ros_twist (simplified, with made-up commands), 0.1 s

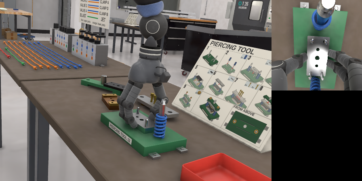R 803 -261 50, -1 0 -100, -99 -15 1, 49, tips 0 -35 176, 15 37 178, -15 37 178. Base. Camera 427 -1002 360, 41 87 -27, 91 -40 10

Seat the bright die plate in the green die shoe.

twist: {linear: {x: 0.000, y: 0.000, z: 0.000}, angular: {x: 0.00, y: 0.00, z: 0.00}}
gripper: {position: 0.049}
thumb: {thumb_x: 0.000, thumb_y: -0.148, thumb_z: 0.031}
index: {index_x: 0.000, index_y: 0.125, index_z: 0.020}
middle: {middle_x: 0.000, middle_y: 0.115, middle_z: 0.020}
cmd_vel: {linear: {x: 0.000, y: 0.000}, angular: {z: 0.00}}
